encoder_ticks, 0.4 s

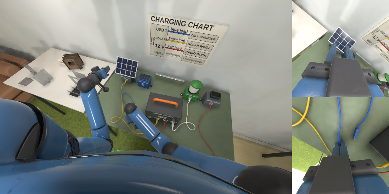R joints -52 17 80 0 -97 10, 363 150 25, 0 0 -100, 67 -74 0, 7. L joints 24 5 132 20 -72 7, 571 356 339, 92 6 -39, 20 -92 34, 28. Torso joints 770. Base. Camera 99 12 829, 53 9 -84, 17 -99 0
1454,2244,2956,2050,945,2165,7,2321,2103,3545,2272,1229,2125,28,770,0,0,2048

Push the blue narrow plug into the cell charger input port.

1491,2277,2970,2082,892,2032,0,2342,2112,3507,2358,1198,2061,28,770,0,0,2048
